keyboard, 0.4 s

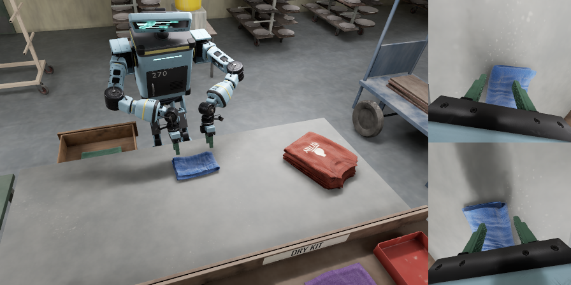R -181 1115 1198, 10 96 -28, -30 29 91, 59. L 2 1116 1260, 9 96 -28, 29 -29 -91, 56. Base. Camera 2004, 2 66 75, 100 -3 0

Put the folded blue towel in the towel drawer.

R> d1 f39 s7 k1 l1 L> a1 f39 s7 k1 q1 z3
